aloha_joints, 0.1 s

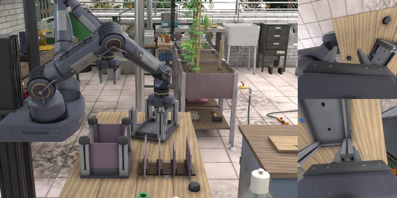R joints -7 57 15 80 -40 57 -27, 541 -67 101, 1 -2 -100, 93 -37 1, 30. L joints 5 -3 6 136 -26 50 -86, 272 241 207, 0 0 -100, 97 -26 0, 66. Torso joints 582. Base. Camera 486 -1600 673, 0 96 -29, 100 0 0
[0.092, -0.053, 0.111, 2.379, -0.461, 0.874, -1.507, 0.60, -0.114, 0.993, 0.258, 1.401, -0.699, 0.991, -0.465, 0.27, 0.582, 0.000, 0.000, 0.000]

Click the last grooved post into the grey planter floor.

[0.092, -0.052, 0.111, 2.380, -0.462, 0.872, -1.506, 0.60, -0.100, 0.997, 0.265, 1.400, -0.691, 0.981, -0.477, 0.00, 0.582, 0.000, 0.000, 0.000]
